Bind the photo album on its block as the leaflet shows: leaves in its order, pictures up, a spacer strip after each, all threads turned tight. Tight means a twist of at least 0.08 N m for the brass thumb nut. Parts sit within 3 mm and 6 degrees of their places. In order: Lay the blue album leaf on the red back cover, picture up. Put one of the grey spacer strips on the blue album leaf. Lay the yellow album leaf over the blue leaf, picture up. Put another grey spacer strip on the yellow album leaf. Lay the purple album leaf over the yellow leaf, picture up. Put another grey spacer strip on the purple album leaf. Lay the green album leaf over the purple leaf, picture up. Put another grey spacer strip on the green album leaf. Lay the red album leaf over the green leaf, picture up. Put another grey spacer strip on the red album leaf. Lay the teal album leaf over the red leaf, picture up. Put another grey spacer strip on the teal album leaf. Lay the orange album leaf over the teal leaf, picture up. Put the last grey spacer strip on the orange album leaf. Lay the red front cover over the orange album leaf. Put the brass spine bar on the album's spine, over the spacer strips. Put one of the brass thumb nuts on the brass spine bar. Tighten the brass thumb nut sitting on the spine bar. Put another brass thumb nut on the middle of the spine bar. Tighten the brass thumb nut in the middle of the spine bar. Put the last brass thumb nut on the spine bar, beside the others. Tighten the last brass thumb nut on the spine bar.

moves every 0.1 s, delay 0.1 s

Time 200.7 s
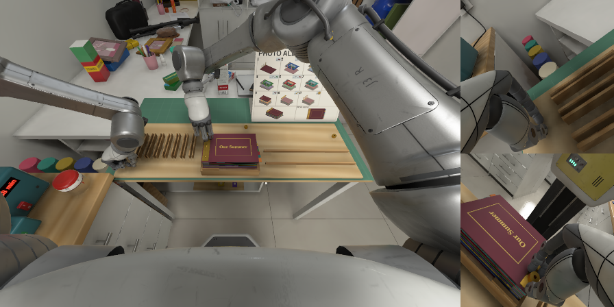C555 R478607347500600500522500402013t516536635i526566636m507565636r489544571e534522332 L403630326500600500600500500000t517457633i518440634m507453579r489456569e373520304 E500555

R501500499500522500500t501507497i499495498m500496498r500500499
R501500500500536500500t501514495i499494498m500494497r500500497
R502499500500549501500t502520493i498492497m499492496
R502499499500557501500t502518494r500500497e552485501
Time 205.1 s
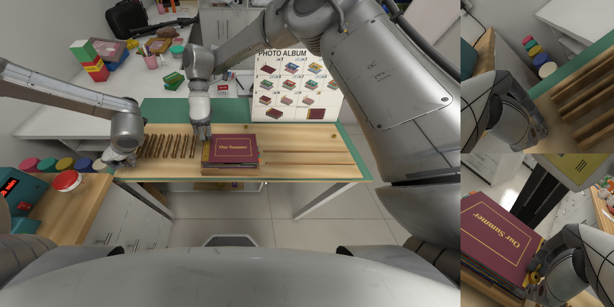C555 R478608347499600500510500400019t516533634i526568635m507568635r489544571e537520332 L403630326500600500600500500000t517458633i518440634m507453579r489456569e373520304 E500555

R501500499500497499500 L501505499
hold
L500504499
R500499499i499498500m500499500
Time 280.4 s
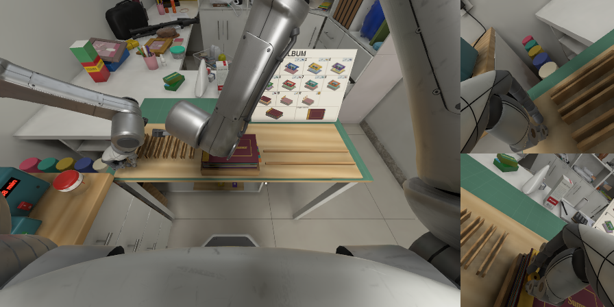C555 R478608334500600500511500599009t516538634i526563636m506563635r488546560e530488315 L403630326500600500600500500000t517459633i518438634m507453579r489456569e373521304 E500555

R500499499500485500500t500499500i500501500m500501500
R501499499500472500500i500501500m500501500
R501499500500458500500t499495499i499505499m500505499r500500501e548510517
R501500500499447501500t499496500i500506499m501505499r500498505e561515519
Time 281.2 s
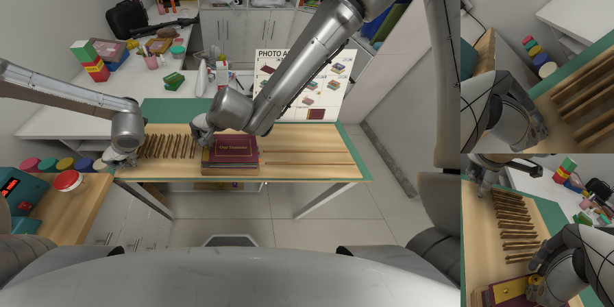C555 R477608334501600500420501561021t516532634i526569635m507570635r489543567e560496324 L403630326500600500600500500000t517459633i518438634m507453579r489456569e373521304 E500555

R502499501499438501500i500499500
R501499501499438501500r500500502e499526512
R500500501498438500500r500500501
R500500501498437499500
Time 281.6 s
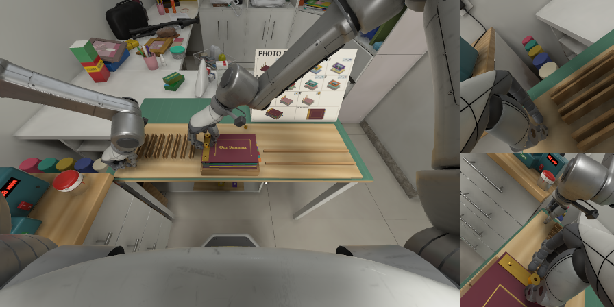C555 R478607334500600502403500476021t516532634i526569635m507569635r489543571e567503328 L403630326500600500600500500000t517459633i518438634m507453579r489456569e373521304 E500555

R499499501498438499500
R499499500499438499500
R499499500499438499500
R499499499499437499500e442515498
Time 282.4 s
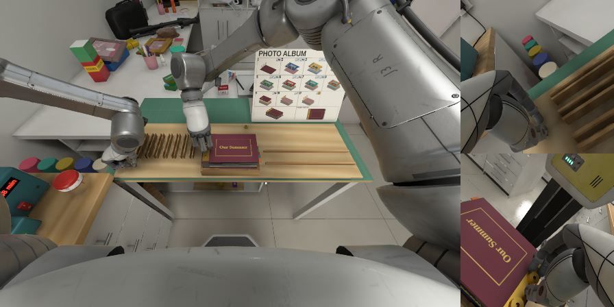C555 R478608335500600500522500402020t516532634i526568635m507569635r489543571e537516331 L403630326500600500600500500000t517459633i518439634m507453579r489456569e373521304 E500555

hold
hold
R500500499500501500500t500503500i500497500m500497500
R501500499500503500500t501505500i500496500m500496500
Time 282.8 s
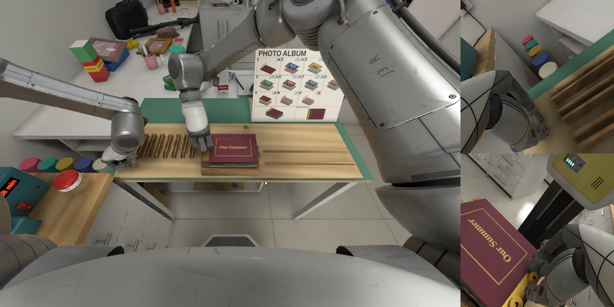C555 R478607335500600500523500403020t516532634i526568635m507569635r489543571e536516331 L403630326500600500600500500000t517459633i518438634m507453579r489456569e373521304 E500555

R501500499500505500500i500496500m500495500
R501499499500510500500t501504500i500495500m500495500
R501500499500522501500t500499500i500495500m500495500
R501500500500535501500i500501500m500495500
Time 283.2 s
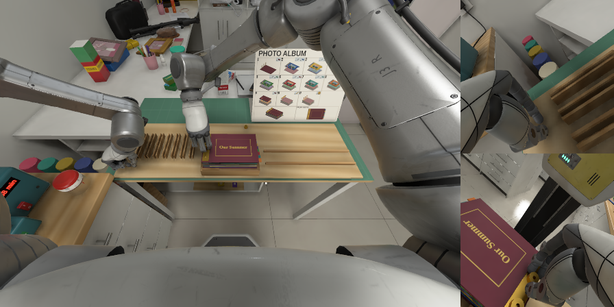C555 R478608335501600500515500401012t516536634i526564635m507564635r489543571e537516331 L403630326500600500600500500000t517459633i518438634m507453579r489456569e373521304 E500555

R502500500500548500500i500501500m500495500e541492503
R502500500500558500500t501506499i499497499m500499499
R501499499500562501500t501513497i499492498m499496497r500501497
R502499499501563501500t502519494i498490497m499493495r500500497
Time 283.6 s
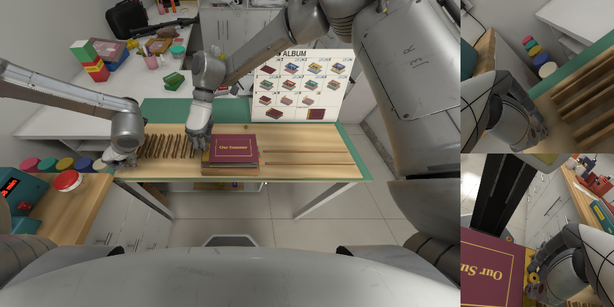C555 R478608335501600500454501411012t516535634i526564636m507561636r489543571e552513332 L403630326500600500600500500000t517459633i518439634m507453579r489456569e373521304 E500555

R502498499501563501500t502518494i498491497m499492496r500500497
R501498498500563502500t502518494i498491497r500500497
R501498498500563502500t501517494i498490497r500500497
R500498498501563501500t501517494r500500497
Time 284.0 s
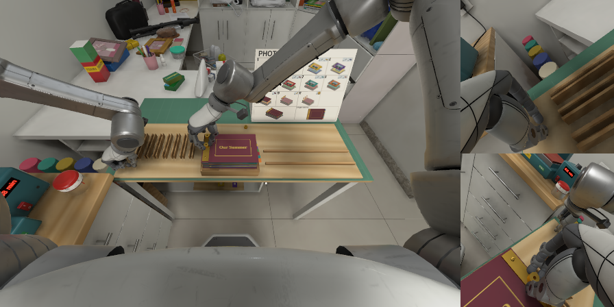C555 R478608335501600500402501480008t516537634i526562636m506560634r489544568e567504328 L403630326500600500600500500000t517459633i518438634m507453579r489456569e373521304 E500555

R500498497501563500500t501517494r500501497
R500498497501563500500t501517494m500494497r500501497
R499499498501562500500t501517494r500501497e447482489 L500505499
R499499498501562499500t501517494r500501497
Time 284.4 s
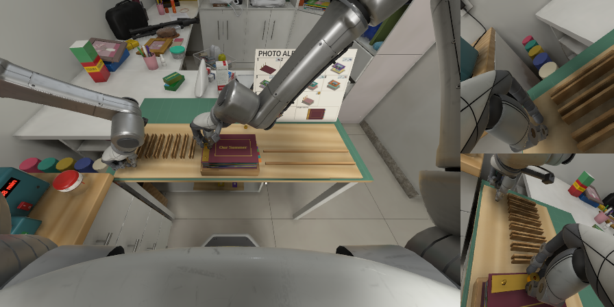C555 R478608335499600498423501564008t516537634i526562636m506561635r489545564e561496324 L403630326500600500600500500000t517459633i518438634m507453579r489456569e373521304 E500555

R499498498501562498500t501517494e426481477
R499498498502559498500t501517494r500501498 L500504499
R499498498502538498500t500517494r500501499
Rt500517494
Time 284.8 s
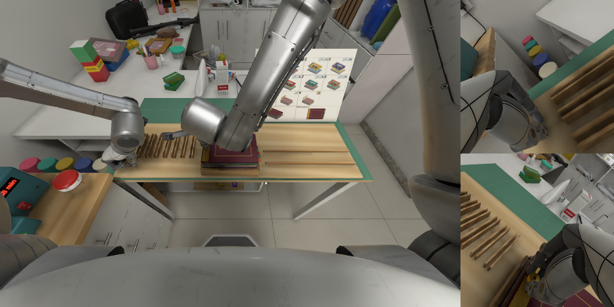C555 R478608335499600499498501600008t516537634i526562636m506561635r489546561e535489317 L403630327500600500600500500000t517459633i518438634m507453579r489456569e373521304 E500555

R500498499501503499500t500516494m500493497
Rt500516494
Rt499511497i498493497m500496499
Rt499511497
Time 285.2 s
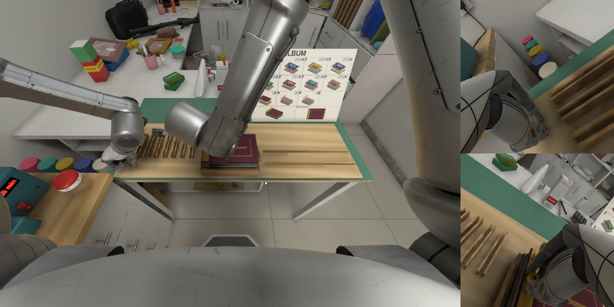C555 R478608334500600500512500599008t516537634i526562636m506561635r489546560e530488315 L403630326500600500600500500000t517459633i518438634m507453579r489456569e373521304 E500555

Rt499513496i498492497m500495498
R500499499500499500500t500507498i499496499m500497499
R500499499500498500500t500500499i500500501m500500499
R500499499500496501500i501500500m500501500
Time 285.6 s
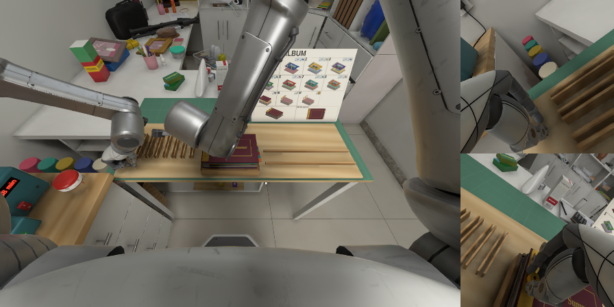C555 R478608334501600500512500599009t516537634i526563636m507562636r489546560e530488315 L403630327500600500600500500000t517459633i518438634m507453579r489456569e373521304 E500555

R500499499500494501500t500499500i500500499
R500499500499485500500i500501499m500501500e514501505
R500499500499472500500t500499500
R501499500500458500500t499496500i500504500m500504499e547509517
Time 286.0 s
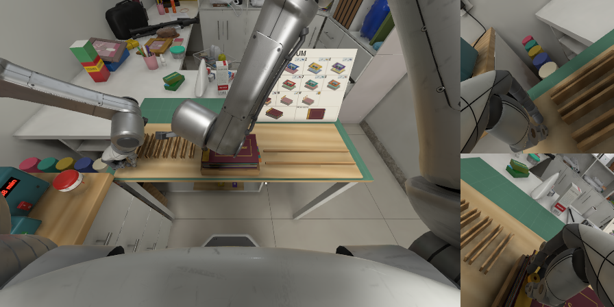C555 R478608335500600500495500600012t516535634i526564636m506564636r489546560e533488316 L403630327500600500600500500000t517459633i518438634m507453579r489456569e373521304 E500555

R502500500500447501500m500504499e561515520
R502500499499440501500
R502500500499437501500i500503500m500502500r500499504
R503500501499437501500t500501500r500499506
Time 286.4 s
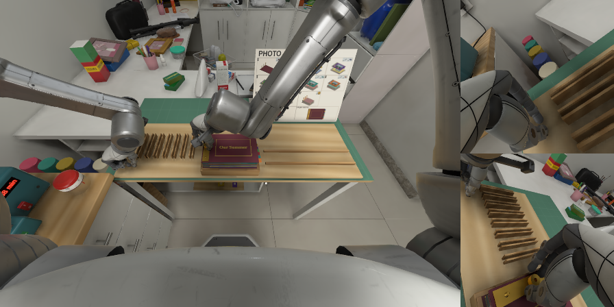C555 R477608334501600500428501569020t515532634i526567636m506568635r489546560e554493322 L403630327500600500600500500000t517459633i518438634m507453579r489456569e373521304 E500555

R503500501499437501500r500499506
R502500500499437501500r500499506
R501500501499438501500i500499500r500499505e501528513
R501500501498438500500r500499504
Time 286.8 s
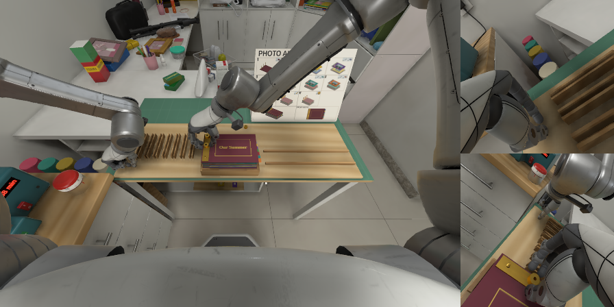C555 R478608334500600501401501487020t516533634i526569636m506568635r489545568e568501326 L403630326500600500600500500000t517459633i518438634m507453579r489456569e373521304 E500555

R500499501498438499500
R499499501498437499500
R499499500499437499500
R499499500499438499500
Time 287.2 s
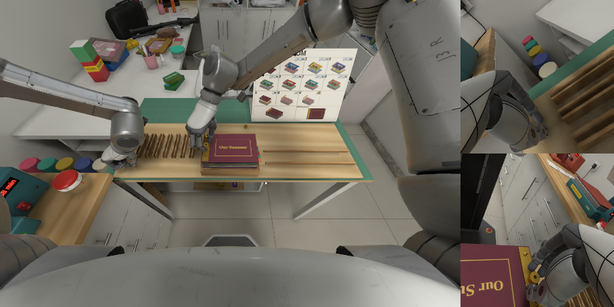C555 R478608335500600501448501415020t516533634i526568636m506568635r489544571e558511331 L403630326500600500600500500000t517459633i518438634m507453579r489456569e373521304 E500555

R498499499499438499500
R498499499499451499500e452509495
R498499499500475499500
R500499499500492499500
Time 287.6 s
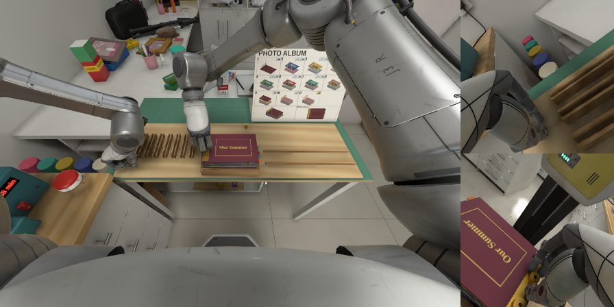C555 R478607335499600500520500402020t516533634i526568636m506568635r489544571e539517331 L403630326500600500600500500000t517459633i518439634m507453579r489456569e373521304 E500555

R501500499500499499500
hold
hold
R499499499500501500500t500501500i500498500m500499500
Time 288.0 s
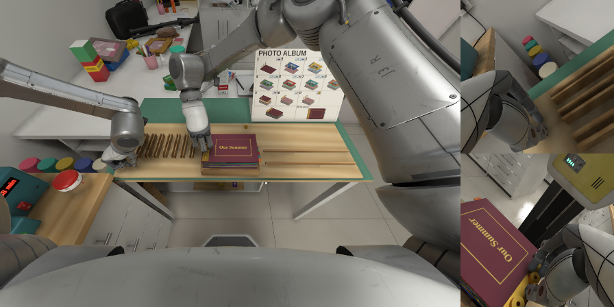C555 R478608335500600500523500403020t516533634i526568636m506568635r489544571e536517331 L403630326500600500600500500000t517459633i518438634m507453579r489456569e373521304 E500555

R500499499500503500500t501504500i500495500m500496500
R500499499500505500500i500494500
R501499499500509500500t501504500i499494500m500496500
R501500499500522500500t500503500i499499499m500496500
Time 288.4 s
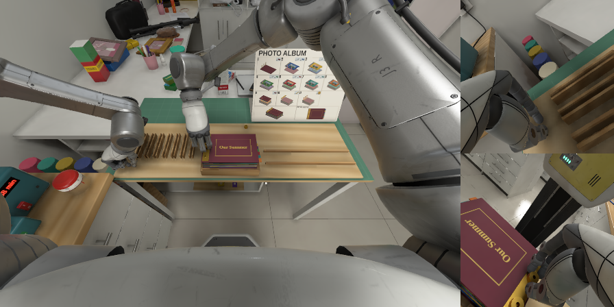C555 R477607335500600500518500402013t516536634i526564636m506565635r489544571e537516331 L403630326500600500600500500000t517459633i518438634m507453579r489456569e373521304 E500555

R501500500501536500500t500499500i499500499m500496500
R501500499500549501500m500496500
R501499499500557501500t500503499i500497499m500499499
R502499499500561501500t501510497i499494498m500497498r500500499e551483496
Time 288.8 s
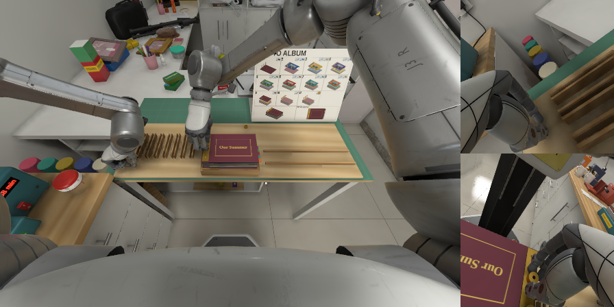C555 R477608335501600500463500407012t516535634i526565635m506561635r489544571e548515332 L403630326500600500600500500000t517459633i518438634m507453579r489456569e373521304 E500555

R502499499500562501500t502517495i499491498m500495497r500500497
R502499498500563501500t502518494m500493497
R501498498501563501500t502517495i498492498r500500497
R500498497501563501500t501517495i498492497m500496498r500500497
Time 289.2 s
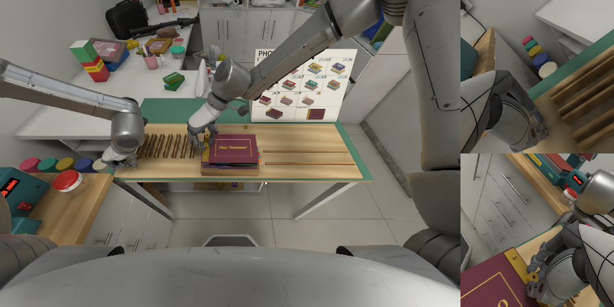C555 R478608335501600499405501469008t516537634i526563636m507560634r489544568e565507329 L403630326500600500600500500000t517459633i518438634m507453579r489456569e373521304 E500555

R500498497501562501500t501517494r500500497
R500498497501562501500t502518494r500500497
R499498497501562500500t502518494r500501497
R498499497501562500500t502518494r500501497e444480488
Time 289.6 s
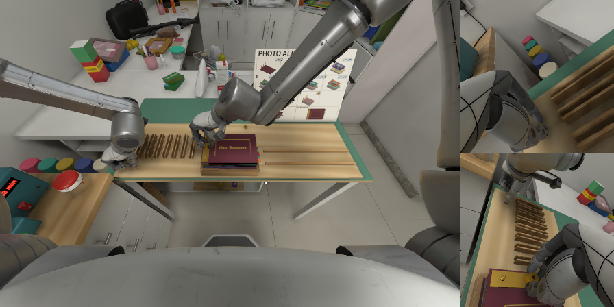C555 R478608335500600498416501555008t516537634i526563635m507560634r489544564e564497325 L402630326500600500600500500000t517459633i518438634m507453579r489456569e372521304 E500555

R498499498502562499500t502517494r500501497 L500505498
R497498499502562499500t502517494r500501498e435491486
R497498498502558498500t502517494
R498499498501538498500t502518494r500501499 L500504499
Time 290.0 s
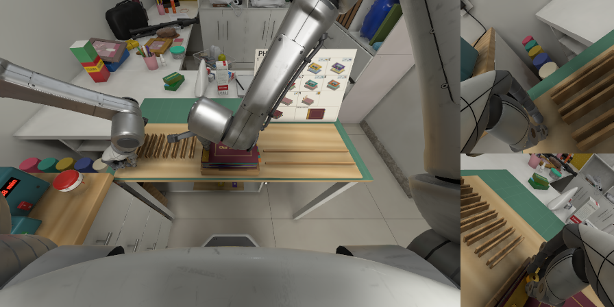C555 R478608335499600499489501599008t516537634i526562635m507560634r489545561e542491320 L403630327500600501600500500000t517459633i518438634m507453579r489456569e373521305 E500555

Rt502518494
R499498499501503499500t501517494
Rt501516494 L501505499
Rt501516494
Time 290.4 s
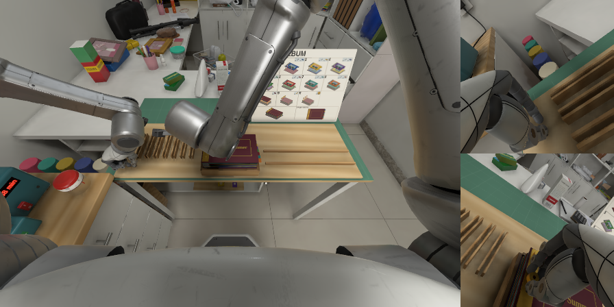C555 R478608334500600500513500599008t516538634i526563635m507561634r489546560e532490317 L403630327500600500600500500000t517459633i518438634m507453579r489456569e373521304 E500555

R498499500500499500500t501512496i499494498m500496498 L500504498
R498499500500498500500t500504499i499498499m500499499
R499498500500497501500t500499500i500501500m500501500
R499498499500495501500
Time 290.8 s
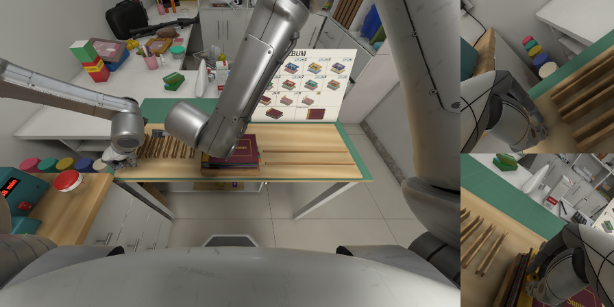C555 R478608334501600500512500599010t516536634i526563635m507561634r489546560e532490317 L403630327500600500600500500000t517459633i518438634m507453579r489456569e373521304 E500555

R499499499500490500500i500501500m500501500
R499499499500478500500t500500499i500501500m500501500
R500499500500464500500t500497500i500503500m500503500
R500499500499451501500i500503500m500503500e555512516
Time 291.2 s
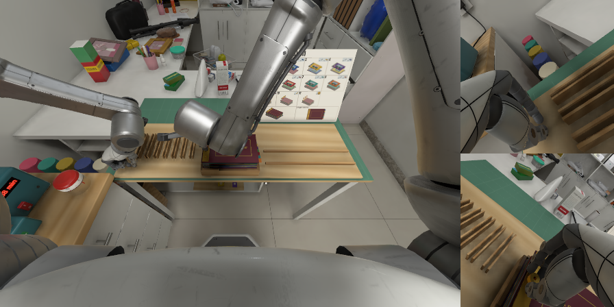C555 R478608334501600500489500599013t516535634i526565635m507564635r489546560e537491319 L403630327500600500600500500000t517459633i518439634m507453579r489456569e373521304 E500555

R501500499499442501500t500497500m500503499
R502500499500438501500t500499500m500501500e562518512
R503500500500438501500i500501500r500500501
R503500500499438500500t500501500i500501500m500501501r500498505
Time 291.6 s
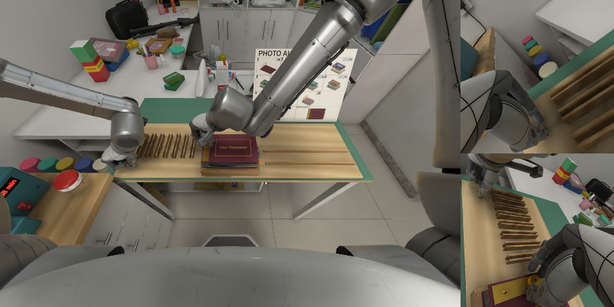C555 R477608334501600501420500561019t516532634i526567635m507567634r489546560e558496324 L403630326500600500600500500000t517459633i518438634m507453579r489456569e372521304 E500555

R502500501499437500500r500499506
R501499501498437501500m500502500r500499506
R501499501498437501500r500499506
R501500501498438500500m500501500
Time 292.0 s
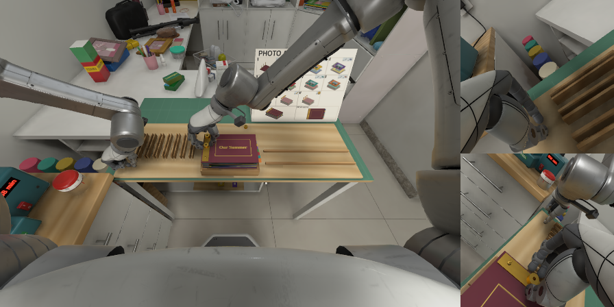C555 R478608335500600501403501477019t516533634i526568635m507568635r489545567e567502327 L403630326500600500600500500000t517459633i518438634m507453579r489456569e372521304 E500555

R500500500499437499500t500499500r500499503
R499499500499437499500
R498499500499438499500r500500501
R498499499499438499500
